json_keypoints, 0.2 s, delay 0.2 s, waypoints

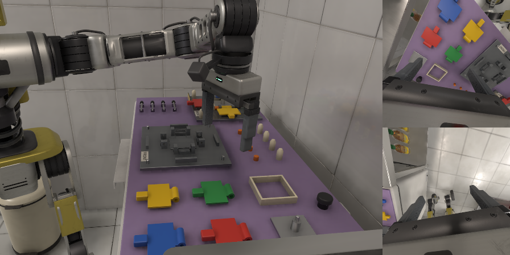R 528 -191 209, 0 0 -100, 0 -100 0, 110. L 468 393 209, -1 1 -100, -100 -1 1, 110. Base. Camera 855 68 461, -76 48 -44, 52 85 3
{"right": {"points": [527.5, -191.4, 329.1, 528.1, -126.0, 209.2, 527.6, -256.0, 208.9]}, "left": {"points": [468.7, 392.1, 328.8, 402.8, 392.4, 209.3, 532.8, 393.1, 208.3]}, "base": [0.0, 0.0, 0.000]}

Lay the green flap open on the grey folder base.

{"right": {"points": [527.3, -191.3, 329.6, 528.0, -126.1, 209.8, 527.6, -256.1, 209.5]}, "left": {"points": [468.1, 392.3, 328.6, 402.6, 392.4, 208.9, 532.6, 393.1, 208.3]}, "base": [1.7, 0.0, 0.068]}
